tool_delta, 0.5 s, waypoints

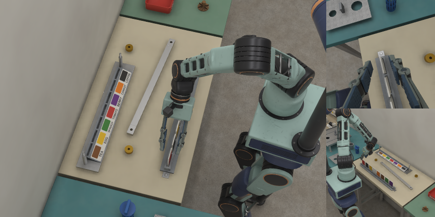R 72 1615 838, -13 86 -49, -97 0 25, 41. Base. Camera 2585, 2 85 52, 100 -3 0

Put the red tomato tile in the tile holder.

R486499532500500500482 B500500500
